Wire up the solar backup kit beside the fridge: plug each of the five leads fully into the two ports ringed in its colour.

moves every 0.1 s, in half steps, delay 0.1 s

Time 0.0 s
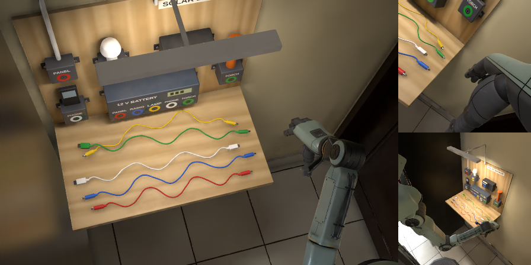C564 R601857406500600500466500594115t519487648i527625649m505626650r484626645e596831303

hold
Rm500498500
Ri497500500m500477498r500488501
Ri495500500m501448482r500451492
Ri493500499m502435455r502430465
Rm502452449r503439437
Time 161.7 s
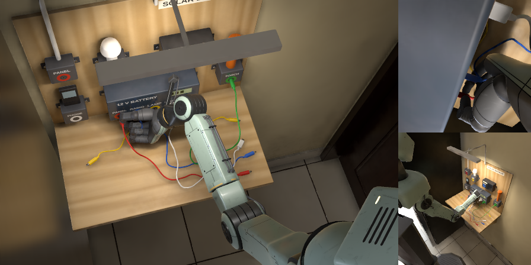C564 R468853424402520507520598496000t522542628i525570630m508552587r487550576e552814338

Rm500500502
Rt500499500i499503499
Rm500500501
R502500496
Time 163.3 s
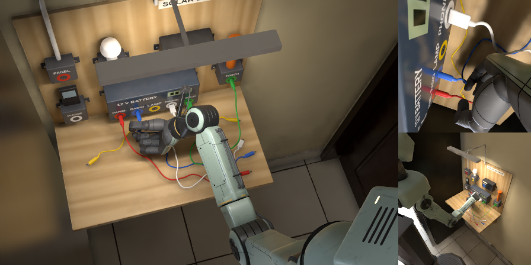C564 R476852415402520507520598496010t522536629i524577631m508553590r487549579e558819328

R471502512505488490500
R469502512503492492500
R477504510i500499500
R484504505500500500500t500501500
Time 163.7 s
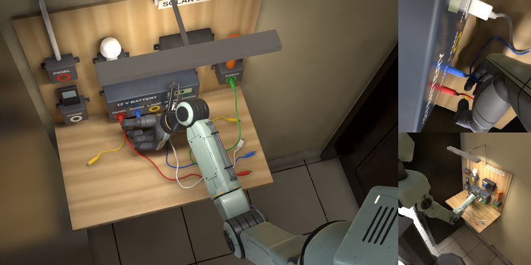C564 R471852417403525502525597500010t522536629i524577631m508553590r487549579e554816333

R490500505
R496500502
hold
Ri500498500
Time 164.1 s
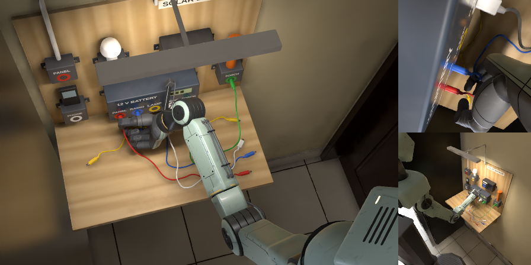C564 R469853418403525502525597500009t522537629i524576631m508553590r487549579e552815334

Rt500504500i500495500
hold
Ri501495500
Rt500502500i501496500
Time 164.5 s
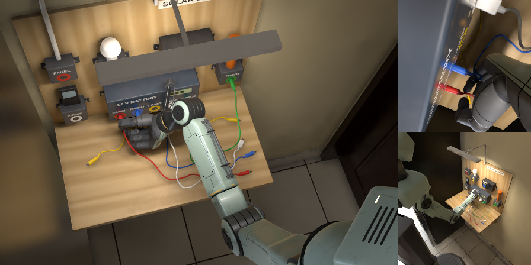C564 R469853418403525502525597500003t522540629i524572631m508553590r487549579e552815334

hold
Rt500503500
Rt500501499i500497498
Rt501508496i501491495m500500497r500500498
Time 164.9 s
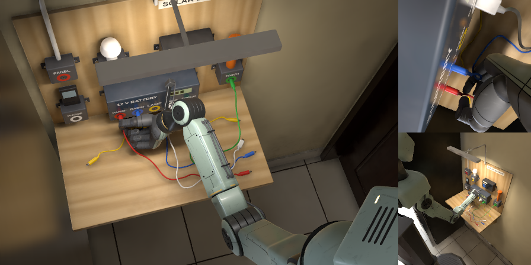C564 R469853418403525502525597500000t522542629i525569631m508553590r487549579e552815334

Rt500501500i500499500m499500500r500500501
Rt500504498i501496498m500500499r500500499
R498500504t499498502i499503501m500500502r500500501
R497500508t500497502i500500501m500500501
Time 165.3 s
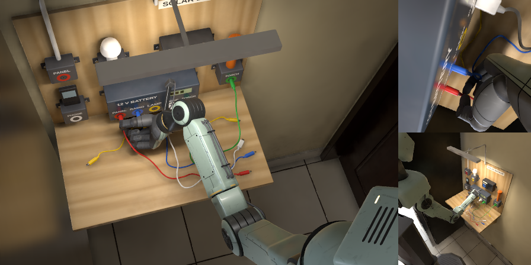C564 R469853418403525502525597500000t522545627i525567630m508553589r487549579e553816334

R497498510t500497502i500497501
R497500510
R499502508i500495500
R498500506t500501500i500499500
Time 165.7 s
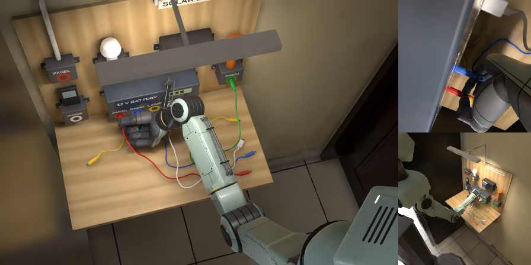C564 R468853420403525502525597500000t522542629i525565631m508552590r487549579e552814336

R497498508t502512495i502490494m500500498r500500499
R497498510t503523487i504481486m500500496r500500496
R497498512t505529482i506474480
R497498512t505527482i506475481m500500496r500500496
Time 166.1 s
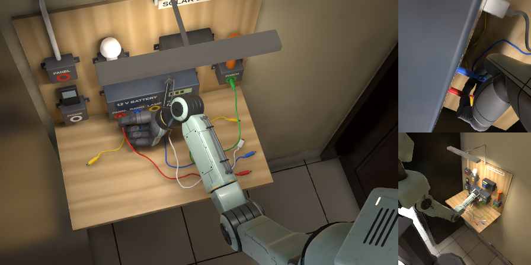C564 R468853420403525502525597500000t521546629i525565630m508553586r487549576e551814337

R497498512m500500496r500500497
R497498512t506527482m500500496r500500497
Rm500500496r500501497
Rm500500496r500501497
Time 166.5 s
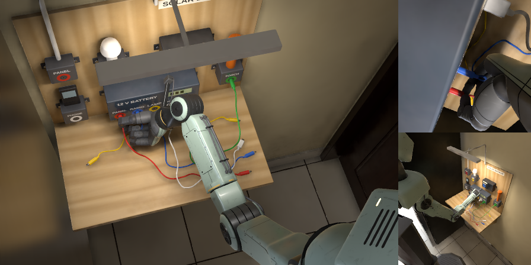C564 R468853420403525502525597500000t521546629i525565630m508553582r487549573e551813337

hold
R499500508m500500497r500501497
R498502504t506526482i506475482
Rt504519487i504482487m500500501r500500501
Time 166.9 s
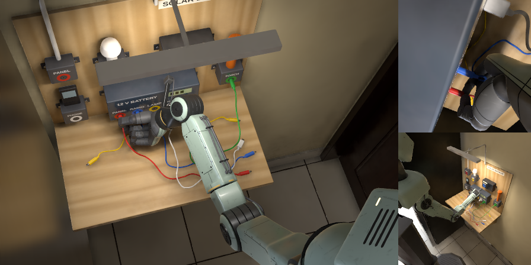C564 R468853420403525502525597500000t521546629i525565630m508553578r487550570e551814337

Rt502506495i501496496m500498505r500499506
Rt501495500i499507500m500500509r500500508
Rt501494500i499509501m500500506r500499507
R500500504t502493501i499508502m500500504r500499505
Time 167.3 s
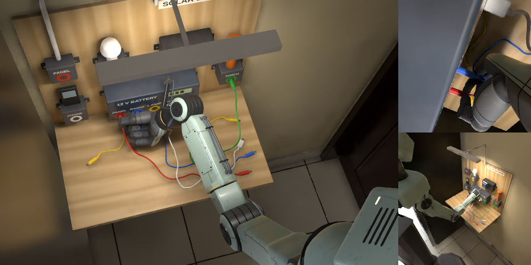C564 R468853421403525502525597500000t522543628i524570630m508552585r487550577e551814337

Rt501495501i499505501m500500503r500499503
Rt500499500i500501500
Ri500499500m500500503
R502500496m500501502
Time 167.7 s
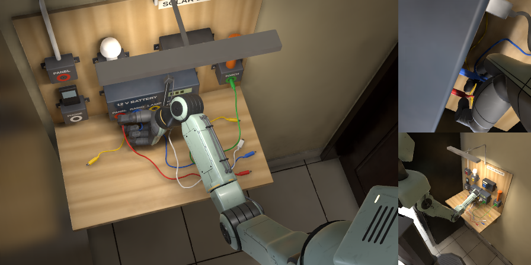C564 R468853421403525502525597500005t522539629i524574631m508552588r487549579e551814337

R501500492t500499500i500501500
R505500490t500496500i499504499
R509498487
R517494487i500502500
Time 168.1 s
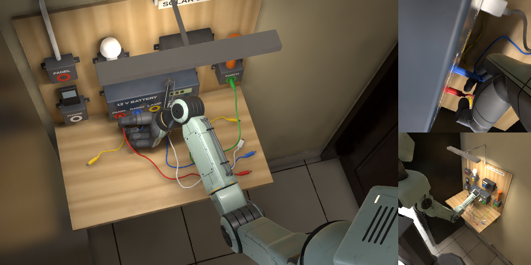C564 R469853419403525502525597500009t522537628i523577630m508553590r487549580e552815335

R525494486
R527496484
R523496482
R513498489
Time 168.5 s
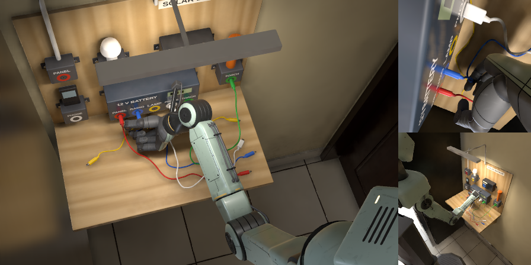C564 R475852415403525502525597500010t522536628i524577631m508553590r487549580e556818331

hold
hold
hold
R508494467t500498500i499502500
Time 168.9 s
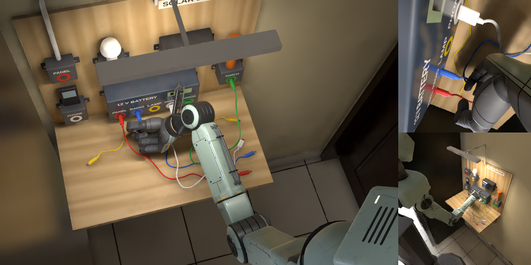C564 R475852415403525502525597500010t522536628i524577631m508553590r487549580e556818330

R515486433
R514476411504496500500
R505468405510490497500
R488470423522480492500
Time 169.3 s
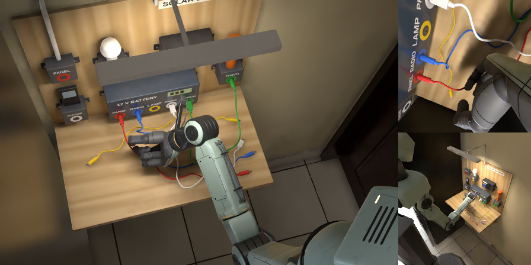C564 R478848400403526501526597503013t522534628i523579631m508553590r487549580e559822320

R472478446531470490500
R466492468535464489500
R467502482535464489500
R467504488535464487500
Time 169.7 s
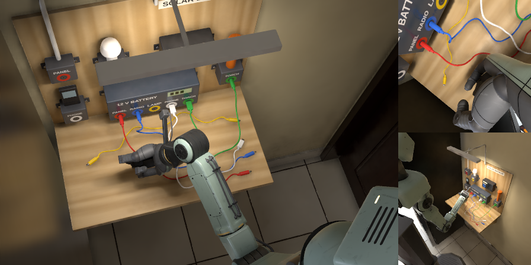C564 R472845389407535487530590532013t522534628i523579631m508553590r487549580e560825312

R469506492537464487500
R470508496537466489500
R470512498537466489500
R468514498537466487500
